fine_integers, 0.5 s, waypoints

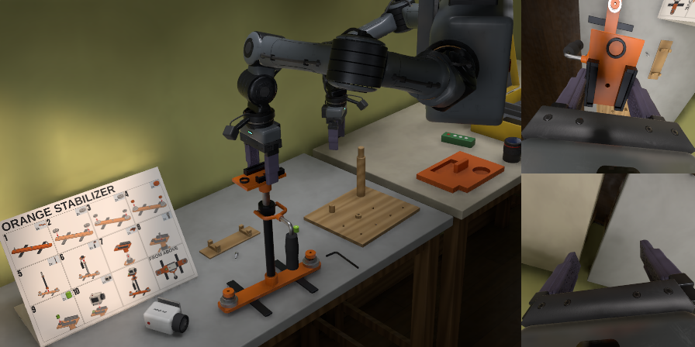R 395 -309 104, 0 0 -100, 0 100 0, 94. L 423 372 326, 0 0 -100, 79 -61 0, 62. Base. Camera -32 1708 1049, 29 -84 -46, -95 -30 -6
39506,-30906,10418,-5,-31414,12,9400,42320,37224,32643,28180,13863,19,6178,0,0,0

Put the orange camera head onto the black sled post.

39509,-30890,10415,-4,-31415,8,9400,42315,37244,32254,28173,13859,20,5180,2,14,2
